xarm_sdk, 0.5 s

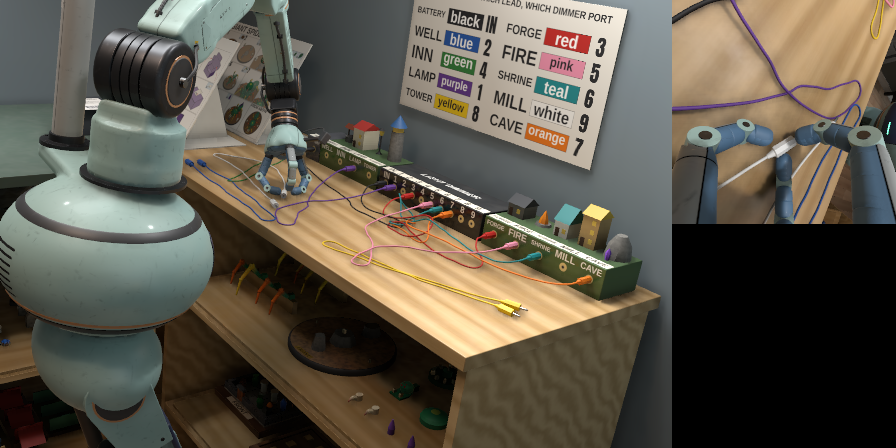R 393 222 9, -18 -55 -82, -95 -12 29, 27, tips 0 -21 132, 19 10 133, -19 11 133. Base. Camera -437 -1158 539, 54 77 -34, 84 -54 11
arm.set_servo_cartesian([392.7, 221.7, 9.0, 160.7, -29.8, -72.6])
arm.set_gripper_position(161)
arm.move_thumb(0.0, -21.2, 132.3)
arm.move_index(18.5, 10.5, 132.8)
arm.move_middle(-18.9, 10.8, 133.0)
base.move(0.0, 0.0, 0.0)

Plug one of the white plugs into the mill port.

arm.set_servo_cartesian([389.8, 225.6, 5.2, 160.6, -29.8, -72.5])
arm.set_gripper_position(162)
arm.move_thumb(0.0, -21.5, 132.5)
arm.move_index(18.6, 10.5, 132.7)
arm.move_middle(-19.2, 11.4, 132.9)
